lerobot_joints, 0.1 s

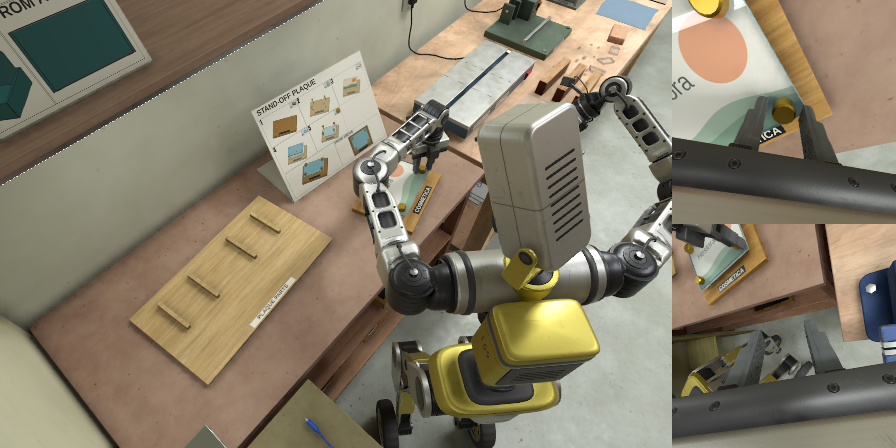R joints 89 55 -67 84 -65 88 -8, 501 -229 209, 10 58 -81, 67 -64 -37, 43. L joints 89 11 -86 59 87 -93 -117, 553 61 62, 0 0 -100, 25 -97 0, 35. Torso joints 390. Base. Camera -334 401 1030, 58 -5 -81, -8 -100 0
{"right_j1.pos": 89.3, "right_j2.pos": 55.3, "right_j3.pos": -66.9, "right_j4.pos": 84.0, "right_j5.pos": -65.5, "right_j6.pos": 88.5, "right_j7.pos": -7.6, "right_grip.pos": 39, "left_j1.pos": 88.8, "left_j2.pos": 11.4, "left_j3.pos": -86.2, "left_j4.pos": 59.5, "left_j5.pos": 87.3, "left_j6.pos": -92.5, "left_j7.pos": -117.5, "left_grip.pos": 32, "t1.pos": 390.4, "forward.pos": 0.0, "left.pos": 0.0, "turn_left.pos": 0.0}

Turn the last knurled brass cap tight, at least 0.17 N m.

{"right_j1.pos": 89.1, "right_j2.pos": 55.4, "right_j3.pos": -67.0, "right_j4.pos": 84.2, "right_j5.pos": -65.6, "right_j6.pos": 88.2, "right_j7.pos": -7.7, "right_grip.pos": 39, "left_j1.pos": 88.5, "left_j2.pos": 11.4, "left_j3.pos": -86.1, "left_j4.pos": 59.5, "left_j5.pos": 87.1, "left_j6.pos": -92.4, "left_j7.pos": -89.0, "left_grip.pos": 32, "t1.pos": 392.2, "forward.pos": 0.0, "left.pos": 0.0, "turn_left.pos": 0.0}
